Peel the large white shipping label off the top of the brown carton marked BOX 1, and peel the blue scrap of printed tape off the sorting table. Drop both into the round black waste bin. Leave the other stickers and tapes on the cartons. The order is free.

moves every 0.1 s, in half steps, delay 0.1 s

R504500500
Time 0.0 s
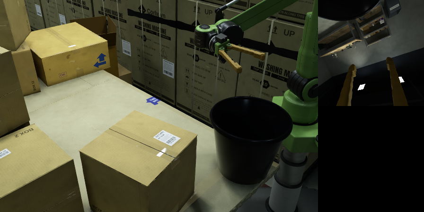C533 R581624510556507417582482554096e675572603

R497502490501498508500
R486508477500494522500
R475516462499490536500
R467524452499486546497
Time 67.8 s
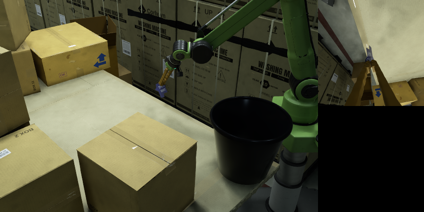C533 R500713642465587535428499431000e641578608

R535440435496488498500
R539430423494486498500
R542424417494484498500
R544424413494484498500
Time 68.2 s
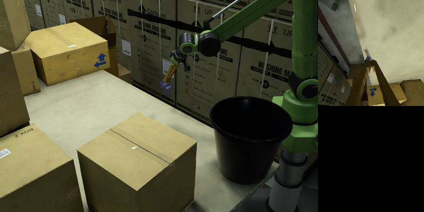C533 R508700627463588529434498425000e655574606

R544426413494484496500
R544428413494484496500
R546428411494484498500
R546430411494484498500
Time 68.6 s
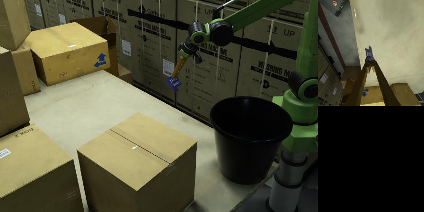C533 R517685608463590522444496417000e674572604

R546432411494484496500
R546434409494484496500
R545434407494484496500
R547436406494484498500
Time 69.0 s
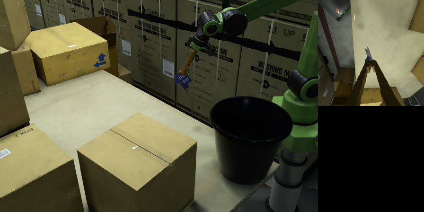C533 R527670588462592514454495412000e688572606

R547440404492484497500
R549440402492484497500
R549442402494484496500
R551446402494482496500
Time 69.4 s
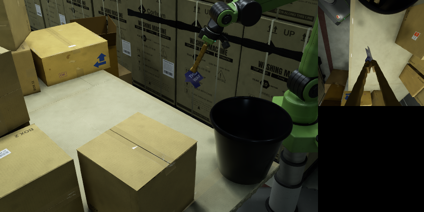C533 R537657567463593506464492407000e697573610

R551448398492482497500
R551452396492484497500
R551456396492484497500
R551458396492484497500
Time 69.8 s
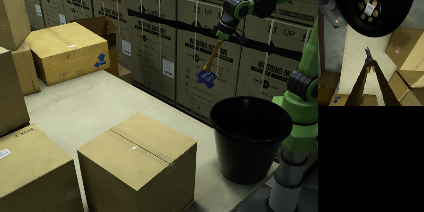C533 R548646545465594498475489404000e700573615

R553464394494484496500
R554468392494484496500
R554476390492484495500
R556480390492484495500
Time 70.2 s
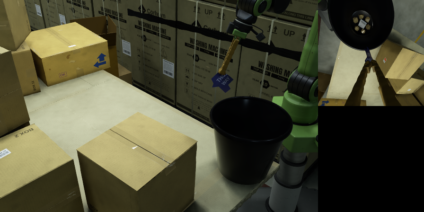C533 R559639523468594491486486402000e697573617

R556488388492484497500
R556496388494482496500
R556508390494482494500
R556518390492484495500
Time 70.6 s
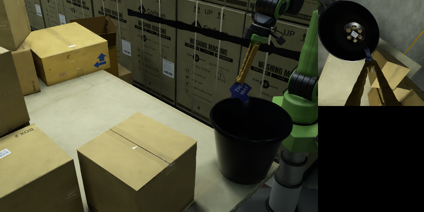C533 R571637499472594483498482402000e691572615

R556530392492484497500
R557542396494484496500
R553558404494484494500
R548570412494484494500
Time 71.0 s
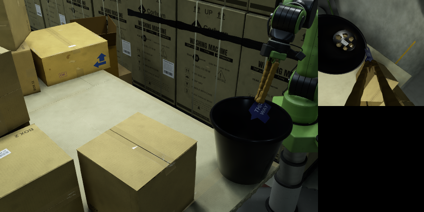C533 R583644477476594476509478403000e685572609

R543586431492484495500
R536598449494484496500
R525588484494486496500
R513568517496488496500
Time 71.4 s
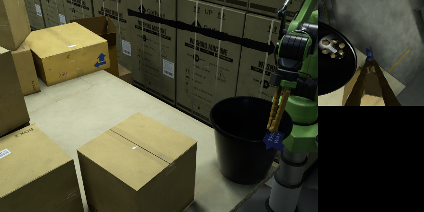C533 R591663464482594470520473406000e680571602

R501540544
R496518554
R494506553
R495504548
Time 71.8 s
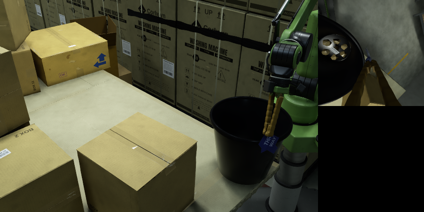C533 R591671473485593467523471407000e682571606

R495504540
R496502534
R499500520
hold
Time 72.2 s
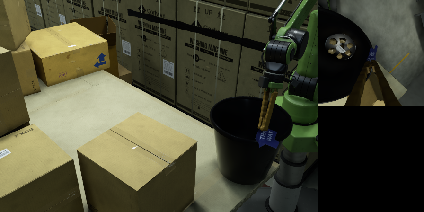C533 R589672482485593467523471407000e686572611

hold
hold
R509504509
R513512517
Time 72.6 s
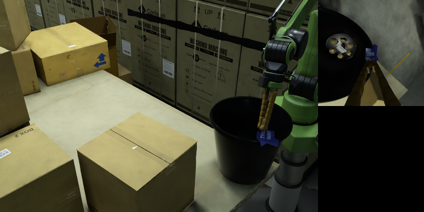C533 R589673482485593468523472407000e686572611

R511520513
R504528506
R502538502
R502548502
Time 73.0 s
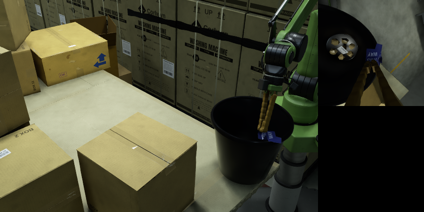C533 R590678485485593467523471407000e687572612

R502558500
R502564500
R504560500
R504556502
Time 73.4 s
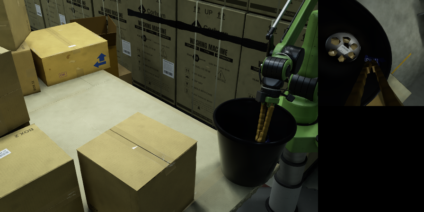C533 R590691485485593467523471407000e684572608

R502550500
R502544500
R504530502
R504516500500500500520
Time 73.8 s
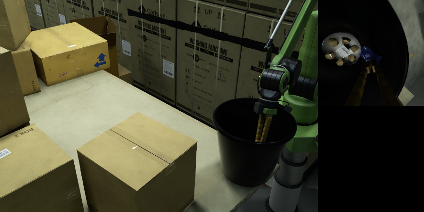C533 R590701485485593467523471407000e679572602

hold
R502500500
hold
hold
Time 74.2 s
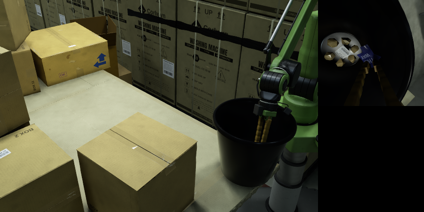C533 R590703486485593467523471407015e678572601

hold
R502498502500500500516
R501494514
R498490528500500500530
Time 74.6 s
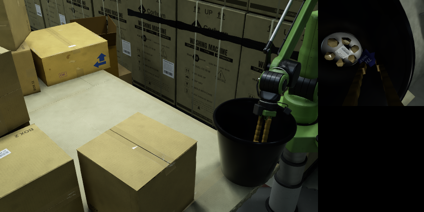C533 R590703486485593467523471407034e678572601

R497482542
R495474546500500502529
R495470546
R495472542500500500520
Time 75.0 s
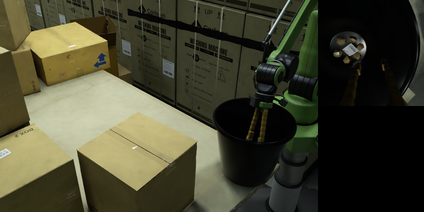C533 R589699495484593467523471407069e684571607

R496476532
R500480522
R501488510
hold
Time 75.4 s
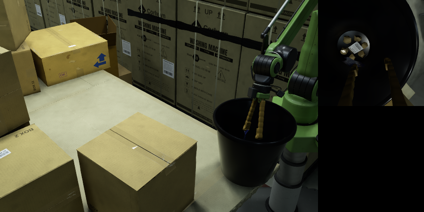C533 R587694502485593467523471407084e689572613

hold
R504498500
hold
hold
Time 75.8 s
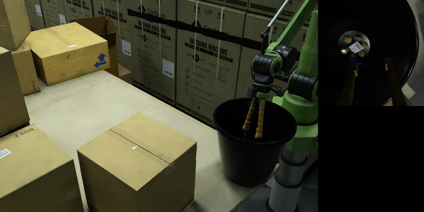C533 R587694502485593467523471407084e690572613

hold
hold
hold
hold
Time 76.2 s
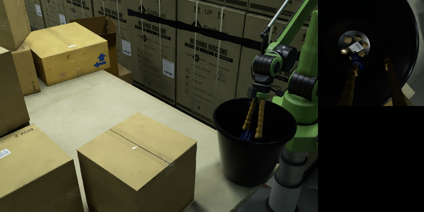C533 R587694502485593467523471407084e690572613

hold
hold
hold
hold
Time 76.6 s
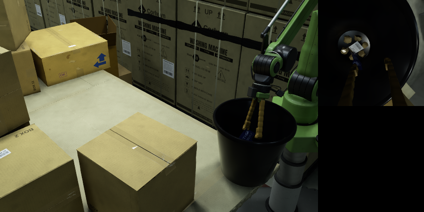C533 R587694502485593467523471407084e690572613

hold
hold
hold
hold
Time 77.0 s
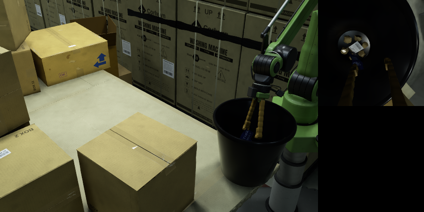C533 R587694502485593467523471407084e690572613

hold
hold
hold
R512476497500500500512
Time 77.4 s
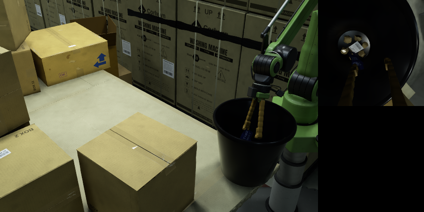C533 R587694502485593467523471407084e690572613

R518452493
R514430493
R506416494
R504406496
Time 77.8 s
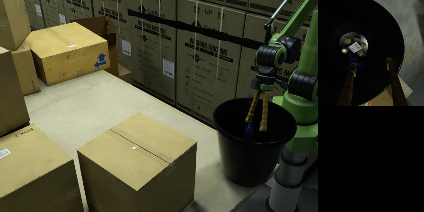C533 R589683501485593467523471407096e693573618

R504404496
R504412494
R504422494
R504440496
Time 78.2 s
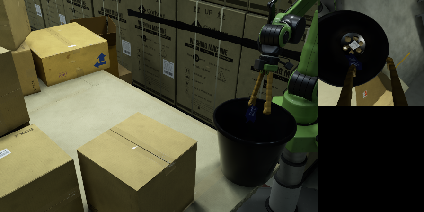C533 R589663500485593467523471407096e698574623

R502460496
R502480498
hold
hold
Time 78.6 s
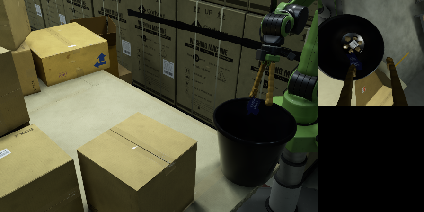C533 R589656500485593467523471407096e699574624

hold
hold
hold
R506498498
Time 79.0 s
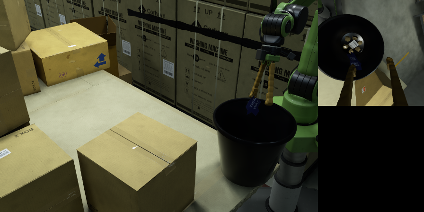C533 R589656500485593467523471407096e699574624

hold
hold
hold
hold
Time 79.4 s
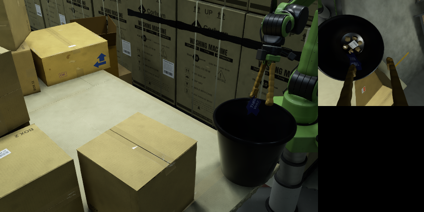C533 R589656500485593467523471407096e699574624

hold
hold
R496496502504510498500
R488494505506520496495
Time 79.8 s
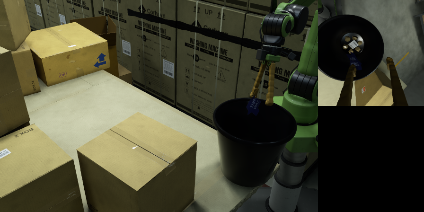C533 R589656500485593467522471407096e699574624

R480492507507530491500
R475490512507538489491
R469488516507546485500
R464488523507552483495
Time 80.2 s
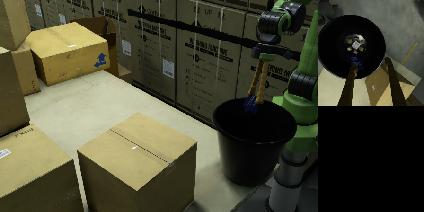C533 R584654502485596476496475403087e696573621

R460490529507554481500
R460492531507556479495
R462492535505556480500
R463492537501556482495
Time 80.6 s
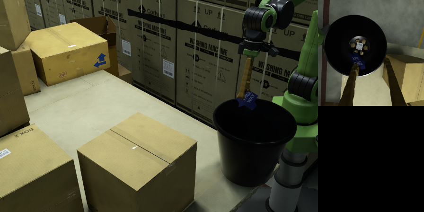C533 R574652508491599485454483413078e690572613

R465494541499556482500
R465496541497556482495
R465498543495556482500
R469498544493554482495
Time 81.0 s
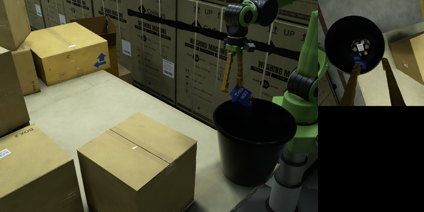C533 R566652517500599485420491441068e687572609

R471500544491554485500
R471502542491556487495
R475502544491556489500
R477502542493556492495
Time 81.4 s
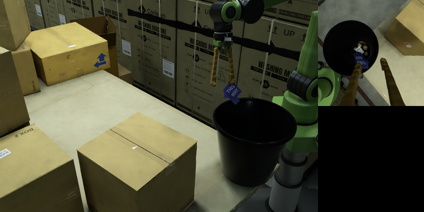C533 R559652527503597477402499480059e686572607

R479504542496558496500
R483506539500560500495
R486508535502560502500
R490508531502558502495
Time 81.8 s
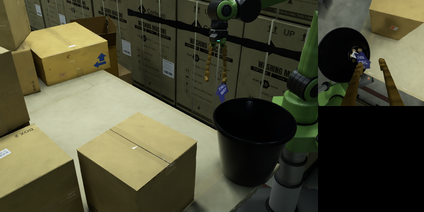C533 R553654537495596474403501524050e690572609

R492512527502558500500
R496516524502556500500
R497526516502540500500
R501538508500520500500
